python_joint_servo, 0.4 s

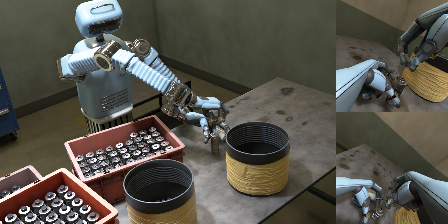R joints 126 18 -144 57 -140 -40 -87, 642 145 953, 0 0 -100, 27 96 0, 9, tips 16 76 127, 25 101 128, 7 102 127, -9 63 62, -21 62 55. L joints 33 29 -33 113 -20 -86 131, 631 153 862, 71 -46 -53, -50 -86 8, 60, tips 16 -51 128, 26 -128 127, 6 -127 127, -9 -63 72, -20 -61 63. Torso joints 316. Camera 1718 -818 1793, -72 50 -47, 61 79 -10
right.servo_j([2.193, 0.318, -2.518, 0.998, -2.436, -0.705, -1.526])
right.gripper.move(0.009)
right.move_thumb(0.016, 0.076, 0.127)
right.move_index(0.025, 0.101, 0.128)
right.move_middle(0.007, 0.102, 0.127)
right.move_ring(-0.009, 0.063, 0.062)
right.move_little(-0.021, 0.062, 0.055)
left.servo_j([0.580, 0.511, -0.575, 1.967, -0.355, -1.493, 2.290])
left.gripper.move(0.060)
left.move_thumb(0.016, -0.051, 0.128)
left.move_index(0.026, -0.128, 0.127)
left.move_middle(0.006, -0.127, 0.127)
left.move_ring(-0.009, -0.063, 0.072)
left.move_little(-0.020, -0.061, 0.063)
torso.move(0.316)

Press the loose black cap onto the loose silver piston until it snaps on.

right.gripper.move(0.000)
right.move_thumb(0.016, 0.079, 0.126)
right.move_index(0.025, 0.100, 0.127)
right.move_middle(0.007, 0.100, 0.127)
right.move_ring(-0.010, 0.064, 0.062)
right.move_little(-0.020, 0.061, 0.055)
left.servo_j([0.589, 0.494, -0.583, 1.925, -0.367, -1.470, 2.302])
left.move_thumb(0.016, -0.050, 0.128)
left.move_index(0.026, -0.127, 0.127)
left.move_ring(-0.010, -0.063, 0.071)
